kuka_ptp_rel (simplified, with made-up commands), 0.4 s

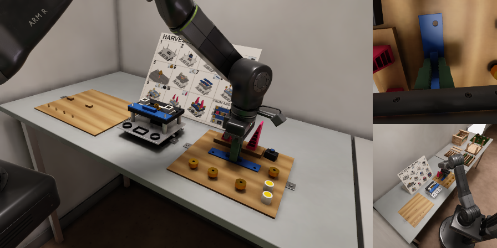R joints 44 59 68 0 53 59, 450 -464 18, 0 0 -100, -98 22 0, 11. Torso joints 485. Base. Camera -116 -477 399, 85 24 -47, 31 -95 7

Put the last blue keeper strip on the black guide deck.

PTP_REL {A1 -1.06, A2 -5.64, A3 0.76, A4 0.01, A5 4.87, A6 0.06}
GRIP(0.0)
